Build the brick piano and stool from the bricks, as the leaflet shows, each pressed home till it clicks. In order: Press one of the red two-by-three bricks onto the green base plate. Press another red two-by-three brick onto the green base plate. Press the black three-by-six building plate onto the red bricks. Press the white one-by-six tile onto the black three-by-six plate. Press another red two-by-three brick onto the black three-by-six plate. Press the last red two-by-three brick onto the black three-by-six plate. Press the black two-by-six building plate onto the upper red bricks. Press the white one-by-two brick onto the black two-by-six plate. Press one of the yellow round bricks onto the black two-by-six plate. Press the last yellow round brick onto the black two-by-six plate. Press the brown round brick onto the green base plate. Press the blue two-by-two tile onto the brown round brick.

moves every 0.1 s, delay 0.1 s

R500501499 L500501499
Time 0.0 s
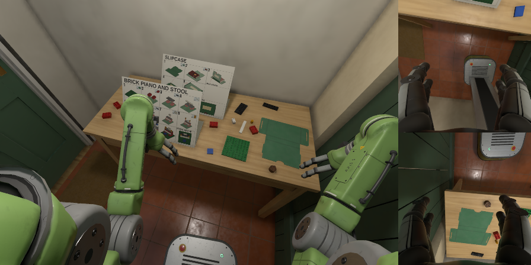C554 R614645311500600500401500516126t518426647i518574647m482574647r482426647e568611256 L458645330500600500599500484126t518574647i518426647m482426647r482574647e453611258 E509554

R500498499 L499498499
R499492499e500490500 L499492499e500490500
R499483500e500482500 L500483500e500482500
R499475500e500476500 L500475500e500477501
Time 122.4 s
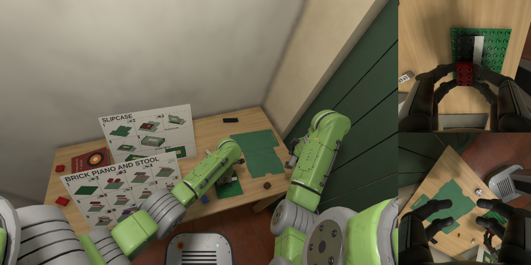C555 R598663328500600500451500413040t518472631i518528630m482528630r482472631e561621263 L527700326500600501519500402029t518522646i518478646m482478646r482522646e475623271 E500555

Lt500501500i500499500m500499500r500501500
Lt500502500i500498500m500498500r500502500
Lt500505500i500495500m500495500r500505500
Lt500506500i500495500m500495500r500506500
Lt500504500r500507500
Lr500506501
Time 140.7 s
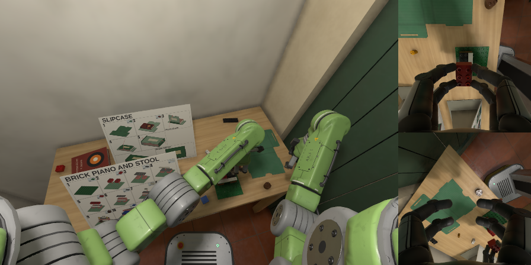C555 R598663328500600500451500413040t518472631i518528630m482528630r482472631e560621263 L540678328499600500516500401025t518518646i518478646m482479646r482519646e485608275 E500555

L499528500
L499522500
L499512500
hold
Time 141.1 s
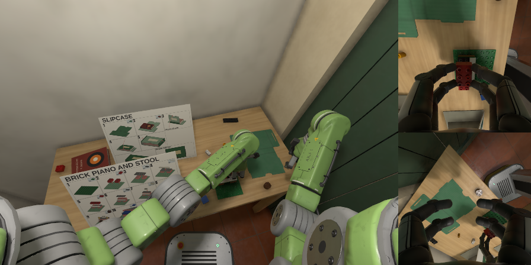C555 R598663328500600500451500413040t518472631i518528630m482528630r482472631e560621263 L540690328499600500517500401025t518518646i518478646m482479646r482519646e485612276 E500555

hold
hold
hold
hold
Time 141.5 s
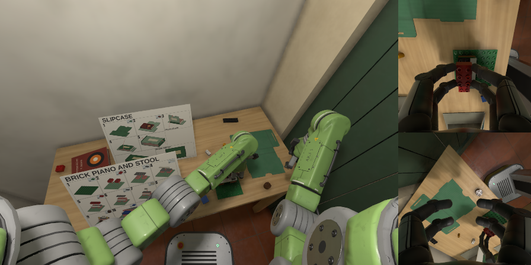C555 R598664328500600500451500413040t518472631i518528630m482528630r482472631e560621263 L539691328500600500517500401025t518518646i518478646m482479646r482519646e485612276 E500555

hold
L499500499
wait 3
L499507499500499500500
L498513499
L498514499
L499510500
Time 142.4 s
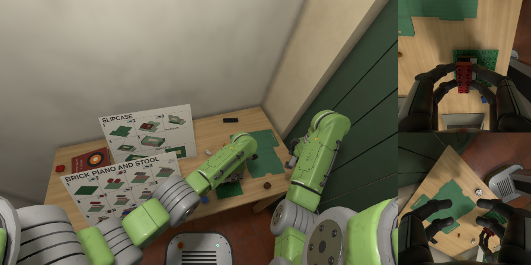C555 R598663328500600500451500413040t518472631i518528630m482528630r482472631e560621263 L539694328500600500518500402025t518518646i518478646m482479646r482519646e485613276 E500555

L500508500
L499509499
L500507499
L500505499
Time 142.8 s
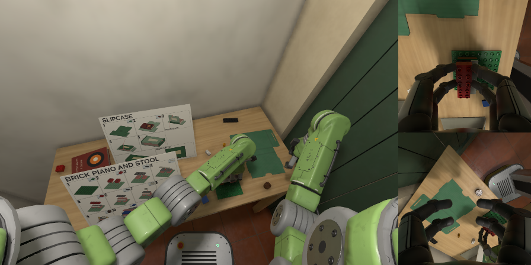C555 R598663328500600500451500413040t518472631i518528630m482528630r482472631e560621263 L539697328499600500518500402025t518519646i518478646m482479645r482520646e486614277 E500555

hold
hold
hold
L499500500
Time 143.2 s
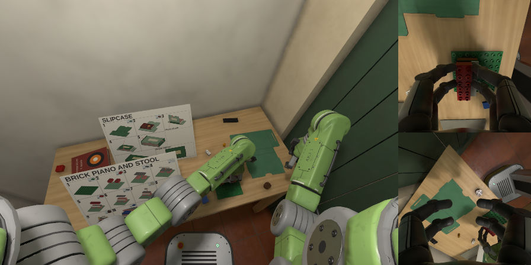C555 R598663328500600500451500413040t518472631i518528630m482528630r482472631e560621263 L539698328500600500518500402025t518519646i518478646m482479645r482520646e486614277 E500555

L499501500501501499500
L499502500
L499503499500501500500
hold
L500503499
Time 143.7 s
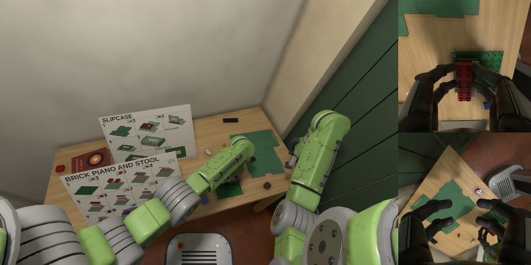C555 R598663328500600500451500413040t518472631i518528630m482528630r482472631e561621263 L539699328500600501517501401025t518519646i518478646m482479645r482520646e485615277 E500555

L499505499
L499506499
L499507499
L499509499
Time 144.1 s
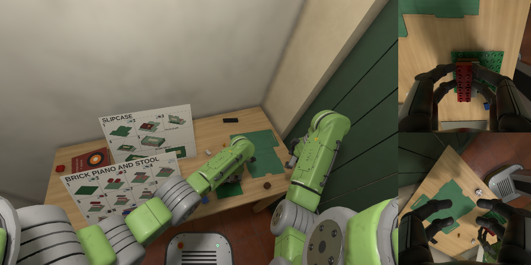C555 R598663328500600500451500413040t518472631i518528630m482528630r482472631e561621263 L539699329500600501516501401025t518519646i518478646m482479645r482520646e486615277 E500555

L499511499t500474488i500538480m500536481r500465482
L498512499
L498511499t500473486i500537481m500535482r500464480
L498512499
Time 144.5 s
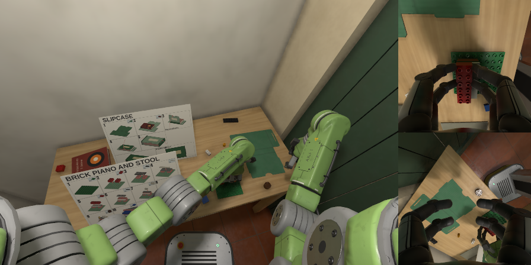C555 R598663328500600501451500413040t518472631i518528630m482528630r482472631e561621263 L539700329501600501516501401025t518519646i518478646m482479645r482520646e486615278 E500555

hold
hold
L498508499
L498504498
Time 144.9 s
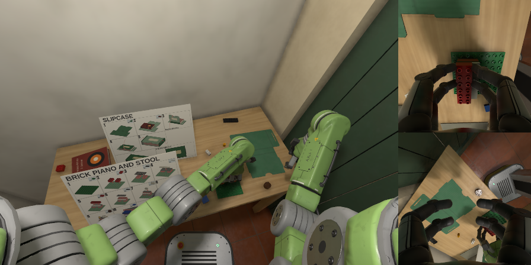C555 R598663328500600501451501413040t518472631i518528630m482528630r482472631e561621264 L540700329501600501516501401025t518519646i518478646m482479645r482520645e486615278 E500555

L498502499
L498500499
hold
hold
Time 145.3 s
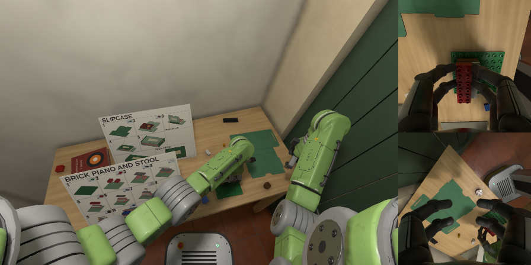C555 R598663328500600500451500413040t518472631i518528630m482528630r482472631e560621263 L539700328500600501516501401025t519519646i518478646m482479645r482519645e485615277 E500555

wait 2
Lt500479491i500529488m500528488r500472488
L500500499t500493498i500511497m500510497r500490497
Lt500501500i500500501m500500501r500501500
Lt500501500i500499500m500499500
Lt500501500i500499500m500499500r500501500
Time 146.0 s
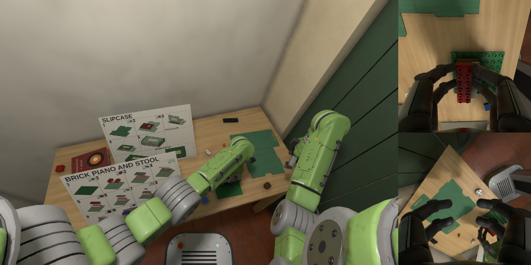C555 R598663328500600500451500413040t518472631i518528630m482528630r482472631e560621263 L539700328500600501516501401027t519520646i518477646m482477646r482521646e485615277 E500555

Lt500502499i500498499m500498499r500501499
Lt500506500i500495500m500495500r500505500
Lt500507500i500494500m500494500r500506500
Li500496501m500496501r500505501
Li500499500m500499500
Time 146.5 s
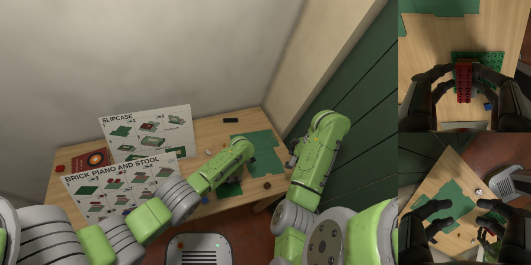C555 R598663328500600500451500413040t518472631i518528630m482528630r482472631e560621263 L539700328500600501516501401038t519526646i518472646m482473646r482525646e485615277 E500555

Li500501500
Lm500501500
L499500499
L499499499
L500498499
L500495500
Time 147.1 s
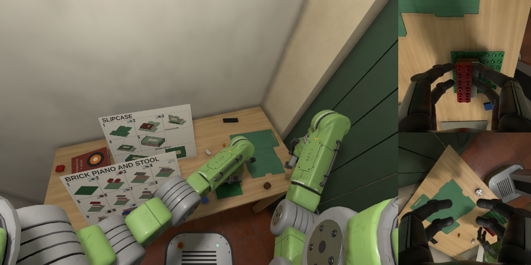C555 R598663328500600500451500413040t518472631i518528630m482528630r482472631e560621263 L539700328500600501516501401042t519528646i518471647m482472646r482528646e485615277 E500555

L499491500
L499484499
L499480499
Re500499500 L500480499e498497498
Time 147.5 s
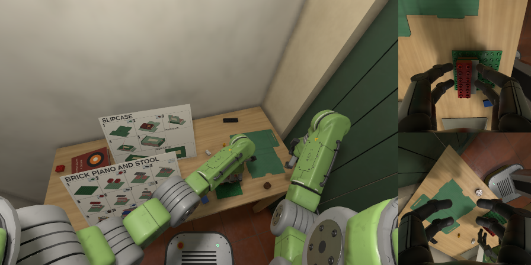C555 R598664328500600500451500413040t518472631i518528630m482528630r482472631e560621263 L539696328500600501516501401042t519528646i518471647m482472646r482528646e485614276 E500555

L499486499
L500492499
hold
hold
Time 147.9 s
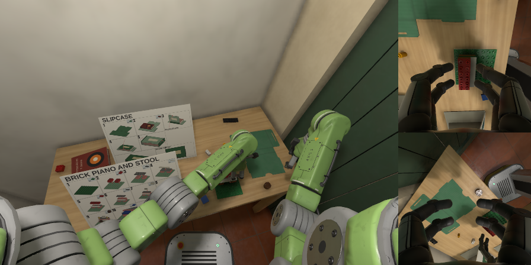C555 R598663328500600500451500413040t518472631i518528630m482528630r482472631e560621263 L539689328500600501516501401042t519528646i518471647m482472646r482528646e484613275 E500555

hold
R495504506500508500500t500497500i500503500m500503500r500497500 L499491500
R490507514500516500500t500493504i500508506m500508506r500492506 L497480501500499500500
R488508518500519500500t500490510i500513513m500510511r500487513 L491471506500496500500
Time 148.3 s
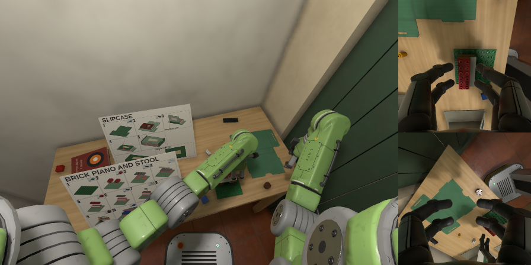C555 R597664328500600500447500415041t518472631i518528630m482528630r482471631e560621264 L539688328500600501516501401042t519528646i518471647m482472646r482528646e484612275 E500555

R488508518500519500500t500483515i500516515m500516515r500484515 L482469513500492500500
R487509517500519500500t500482511i500518510m500518511r500483510 L471471520500490500500
R487509517500520500500t500481506i500518505m500519506r500483504 L463474524499489500500
R488508517501519500500t500485501i500514501m500515501r500486501 L458477525499488500500
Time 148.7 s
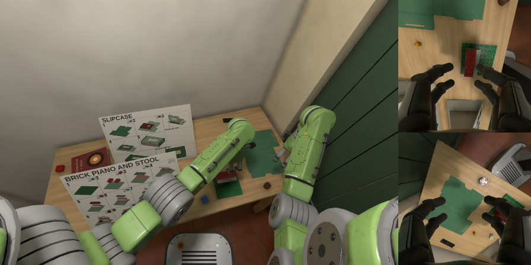C555 R592667336500600499426500433076t518454645i518547645m482546645r482453646e561624269 L532675333501600501525501403042t519528646i518471647m482472646r482528646e480608276 E500555

R489508517501519500500t500491500m500509500 L456479525500487501500
R488508517501519500500 L453481524500487501500
R488508517501520500500e499502506 L453482521500488501500e483495506
R488508517501519500500e499499505 L452481519500488501500e483495505
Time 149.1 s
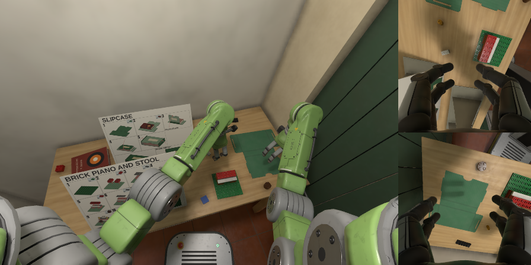C555 R588671343500600500410500456104t518440647i518560646m482560646r482440647e561626274 L515666344501600501542500409042t519528646i518471647m482472646r482528646e473604278 E500555

R488508517500519500500e499497505 L451481516500488501500e483494504
R489508517500519500500 L450481515500488500500
R489508518500520500500 L450482512500488500500
R489508517501520500500 L450482510500488501500
